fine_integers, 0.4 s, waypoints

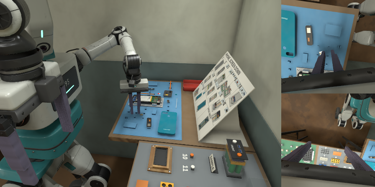R 292 -330 285, 0 0 -100, 0 100 0, 128. L 368 188 28, 0 0 -100, -97 -23 0, 22. Base. Camera 522 -582 568, -14 86 -49, 99 14 -3
29198,-33007,28543,18,31410,8,12800,36764,18813,2835,24621,-19471,-18,2200,0,0,0

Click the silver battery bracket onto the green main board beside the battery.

29207,-33026,28533,16,31413,10,12800,37530,19037,2893,28511,-13234,-25,2200,0,2,-3
